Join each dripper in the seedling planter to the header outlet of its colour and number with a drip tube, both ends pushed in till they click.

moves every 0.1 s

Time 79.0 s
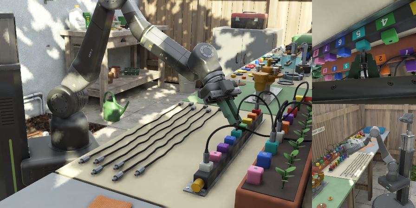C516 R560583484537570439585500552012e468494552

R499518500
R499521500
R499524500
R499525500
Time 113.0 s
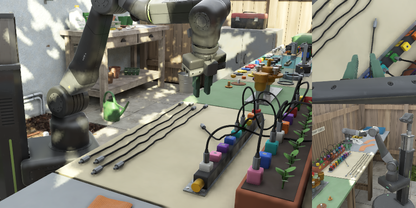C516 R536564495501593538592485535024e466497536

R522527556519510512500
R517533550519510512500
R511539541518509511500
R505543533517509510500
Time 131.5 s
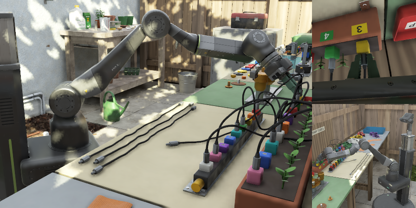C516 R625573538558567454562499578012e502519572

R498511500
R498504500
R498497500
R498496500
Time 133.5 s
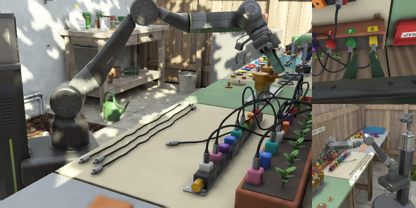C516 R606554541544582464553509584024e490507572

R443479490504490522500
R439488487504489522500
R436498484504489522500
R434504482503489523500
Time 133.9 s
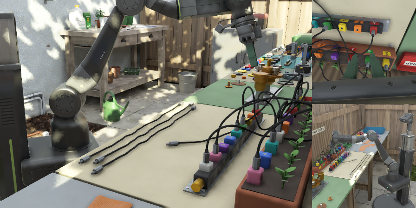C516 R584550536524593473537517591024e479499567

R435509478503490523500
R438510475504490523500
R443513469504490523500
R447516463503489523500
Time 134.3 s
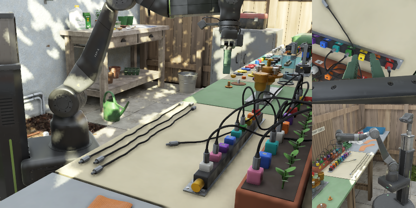C516 R556555523493598480513521597024e472495562

R452519456503489522500
R455520452504490522500
R458522450504490523500
R459524451503489523500
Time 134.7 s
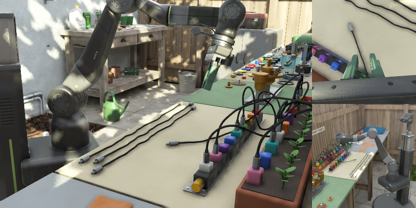C516 R538564503465592482491516598024e474497553

R462528456503489522500
R464532464503489522500
R469539473502490521500
R473542482502491519500
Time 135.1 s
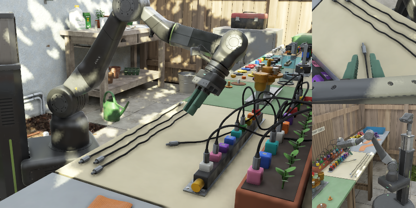C516 R524579489442579479472506596024e481503545

R479539489502493515500
R484532494501495510500
R489522497500497505500
R494513499
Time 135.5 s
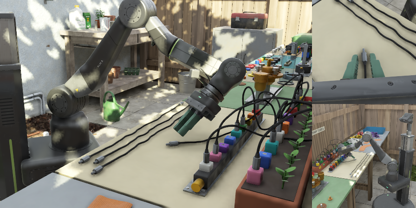C516 R518591487434571476466500594024e486508542

R497505499
R499501500500500500500
hold
hold
hold
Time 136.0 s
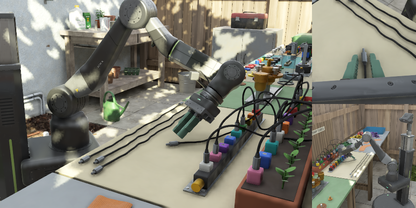C516 R518592486433571476466500594024e487508542

R497502500
R496506499500499500500
R495509499
R494510499500499500500
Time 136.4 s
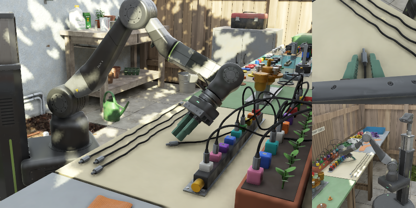C516 R517594486434571475465500594024e487509542

R495510499
R496508499
hold
R498500500
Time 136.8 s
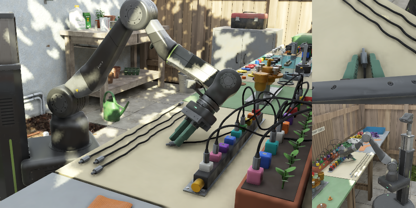C516 R516598485434571475464500593024e487509541

hold
hold
R499500500500500500476
hold
hold
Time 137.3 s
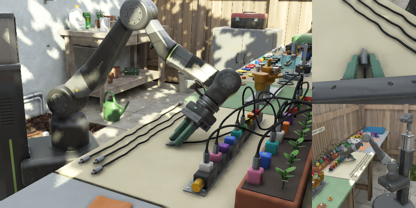C516 R516598485434570475464500593024e487509541

hold
R499499501
hold
R499498501
R500494501500500499500
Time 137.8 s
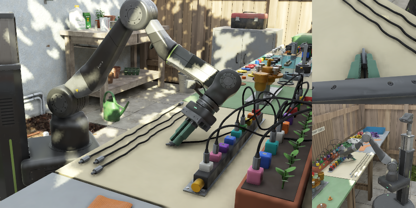C516 R515598485434570475465500593012e487509541

R502488501500500498500
R506478503501501494500
R510470505502501490500
R514461506503502484500
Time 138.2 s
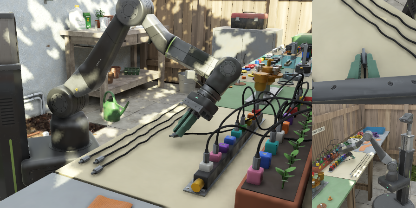C516 R518590487439576477465501594012e483505543

R518456508504504479500
R521456513505505476500
R524461518505505474500
R527468524505504473500
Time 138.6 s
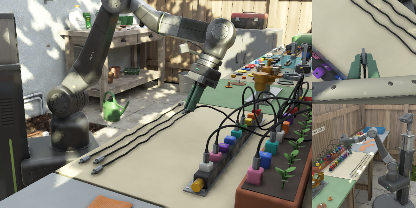C516 R528572492467593485472506596012e470496547

R529474530505504473500
R531479535506505473500
R532482538506505472500
R533486536505504472500
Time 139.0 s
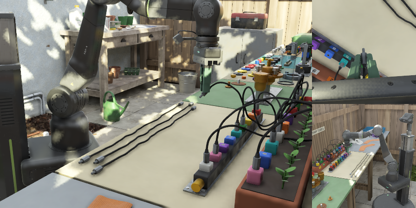C516 R541563506505600494482507598012e458489554

R534491532505504473500
R536500522506504473500
R537508512506505472500
R538516501505505473500
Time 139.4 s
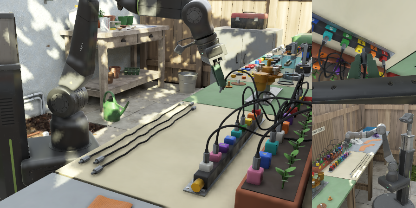C516 R556562515543590500491504599012e451486557

R537522494505504475500
R534527490504503479500
R528528490502503484500
R520526492501502490500
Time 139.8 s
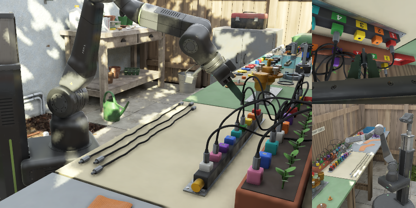C516 R571572512568573502497500600012e457489553

R512522494501501495500
R505515497
R501509499
hold
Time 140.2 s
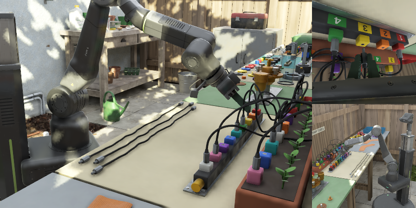C516 R574579511572570502498500600012e462491551

hold
R499499501
hold
hold
hold
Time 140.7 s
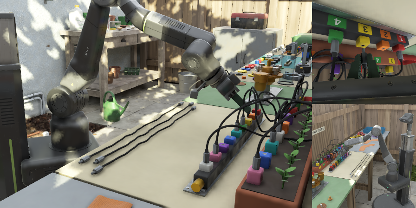C516 R574580511571570502498500600012e463491551

R499502500
R499504500
R499507500
R499508500
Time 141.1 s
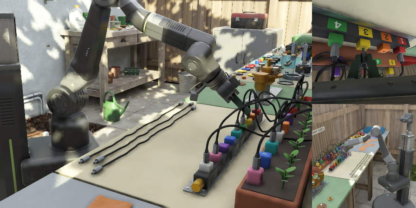C516 R574582511571570502498500600012e463492550

R499510500
R499513500
R499517500
R499521501
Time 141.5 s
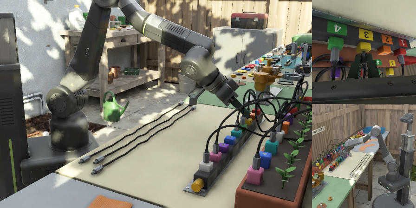C516 R574584510574568502497500600012e464492550

R500524501
R500521501500500503500
R499516501
R499510500
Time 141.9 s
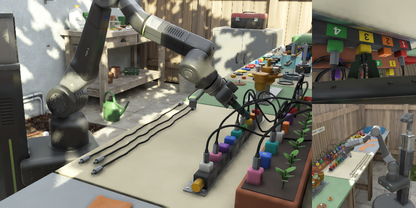C516 R574585511575567501498501600012e465493549

R499503501
R499497500
R499495500
hold
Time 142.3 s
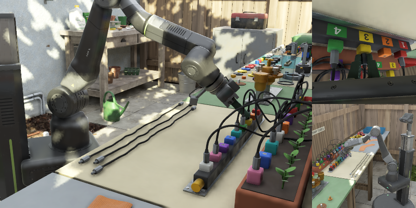C516 R574585510572570502498500600012e465493550

hold
R499496500500500499512
R499497500
R499498500
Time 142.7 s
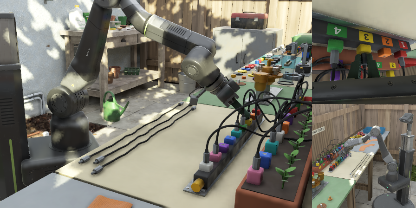C516 R574585510571570502497499600014e465493550

R498498500
R495497501
R492494501
R486486501499499502500
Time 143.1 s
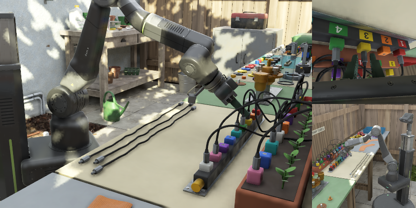C516 R572583510572570502497500600024e463492550

R479478501498498504500
R470469502495496507500
R462463503493494510500
R456462501491492514500
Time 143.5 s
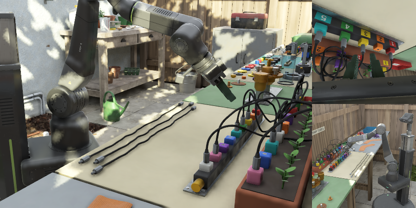C516 R559569511563578501490507599024e451486554

R452465496490491517500
R449475487489490519500
R447485478489489520500
R447496469489489520500
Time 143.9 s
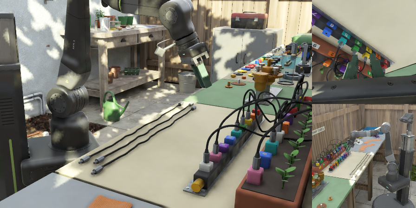C516 R538560504540591495472517594024e440483558

R447504462488489520500
R446508460488489520500
R445509459488489520500
R445509458488489520500
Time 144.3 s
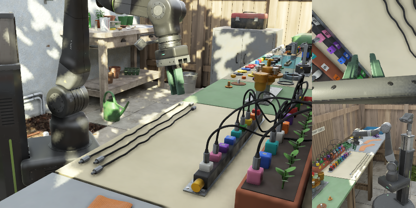C516 R515563487516597483452522585024e439483556

R446509458488489520500
R446509458488489520500
R445509459488489520500
R446509459488489520500
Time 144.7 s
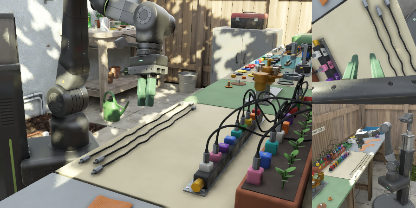C516 R492567469492594468433519572024e438483553

R448510460488489520500
R454517462488489520500
R460524465488489520500
R470533471489489518500
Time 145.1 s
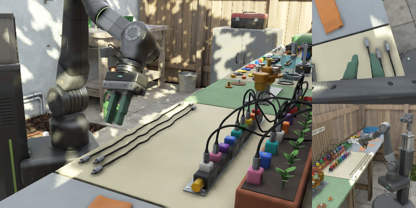C516 R476573455475584452421511560024e439484548

R479539476490490516500
R487539482491492513500
R491534487494495510500
R495523493497497505500
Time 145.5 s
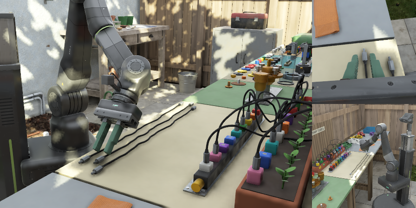C516 R469590446466572439413500549024e447489538

R497514496
R498506499499499500500
R499502500
hold
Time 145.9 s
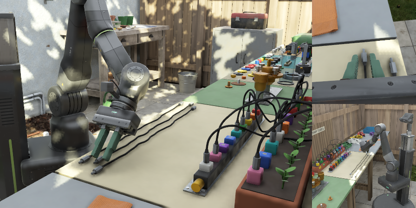C516 R468592445466571438412500548024e448490536

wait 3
R501499501
hold
hold
R500500501
hold
R500500500
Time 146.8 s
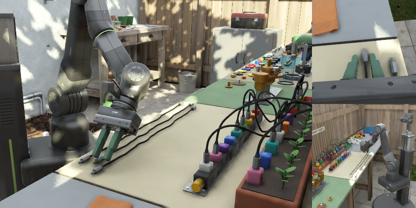C516 R469592445466571438412500548024e449490536

R499503499
R498506498
R497509497
R497511497
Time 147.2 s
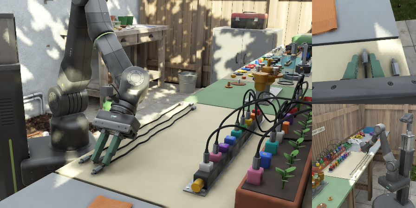C516 R468595443466571438412500548024e449491534

R497511497
R498508497
R499504499
hold
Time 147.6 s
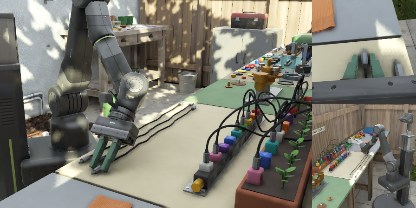C516 R467598442466571438412500548024e451492531

hold
hold
R500499501500500501476
hold
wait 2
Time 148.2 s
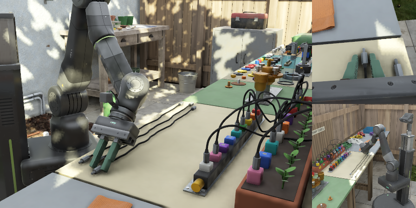C516 R467598443466571438412500548024e451492531

hold
hold
R500497501500500499500
R501492502
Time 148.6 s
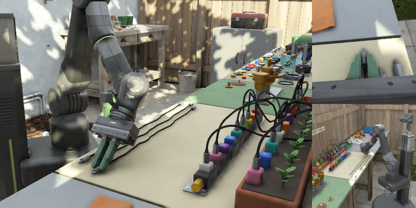C516 R467598443466571438412500548012e451492531

R502481506501502497500
R505470511502505493500
R508460515504508488500
R513452517507511483500
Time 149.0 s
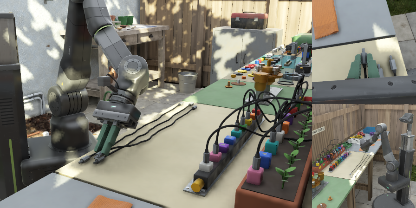C516 R469587446469576443416507554012e445488539

R520450514509514480500
R527454507509516478500
R536462496509516477500
R544467486509516477500
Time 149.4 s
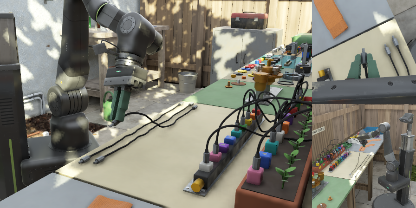C516 R481567449485590458435523572012e440485545

R549472478509516476500
R552474475509516476500
R553476475509516476500
R555479476509516476500
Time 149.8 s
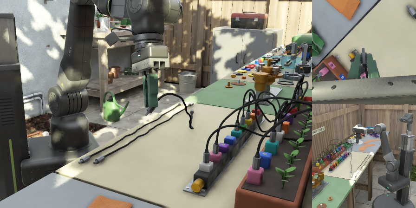C516 R503556439509596472463529588012e449491534

R557483478509516476500
R559486480509516476500
R560491482508517476500
R559496483508517475500
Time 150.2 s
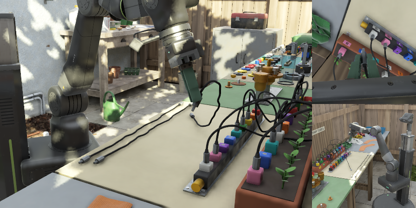C516 R527551430535591480495523597012e458499522

R556504483508516475500
R552513481508516476500
R547521482508515479500
R540527484506512483500
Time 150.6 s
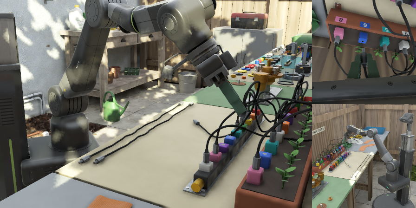C516 R550556423559578480523508597012e466507514

R529528487504508487500
R519526491502505492500
R510520494501503496500
R505513498
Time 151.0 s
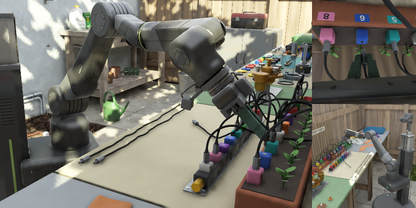C516 R560566418567571478531500595012e470513510

R501507499
hold
hold
hold
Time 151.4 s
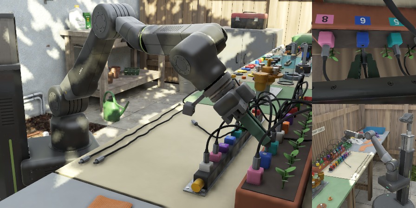C516 R560568418567571478532500595012e471513509

R499499501
hold
R498499502
hold
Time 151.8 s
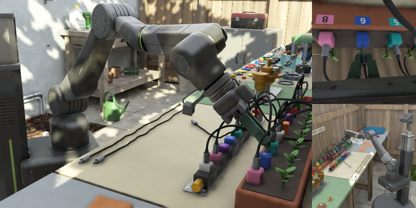C516 R560568418567571478532500595012e470513510

hold
hold
R499502500
R498504500
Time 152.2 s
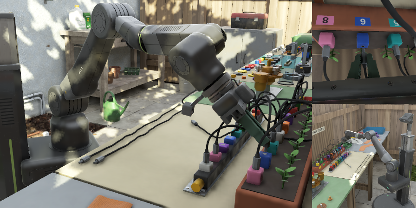C516 R560569418567571478532500595012e470513510

R498507501
R499509501
R499511501
R499516501
